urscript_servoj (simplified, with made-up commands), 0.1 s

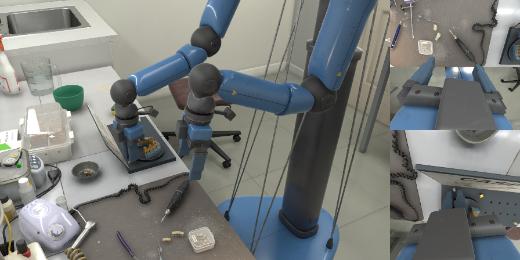R joints -13 24 58 0 -83 -3, 560 -104 40, 0 -1 -100, 28 -96 0, 11. L joints -8 4 109 0 -102 -3, 482 157 164, 17 -3 -98, -19 -98 0, 94. Torso joints 754. Base. Camera 795 811 716, -38 -76 -53, -89 45 -1
right: servoj([-0.2310, 0.4274, 1.0095, -0.0046, -1.4423, -0.0539])
right: rq_move(225)
left: servoj([-0.1401, 0.0622, 1.8971, 0.0078, -1.7833, -0.0492])
left: rq_move(0)
set_torso([0.754])
set_base([0.000, 0.000, 0.0000])

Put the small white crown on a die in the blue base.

right: servoj([-0.2323, 0.4323, 0.9748, -0.0046, -1.4113, -0.0527])
set_base([0.000, 0.000, -0.0001])
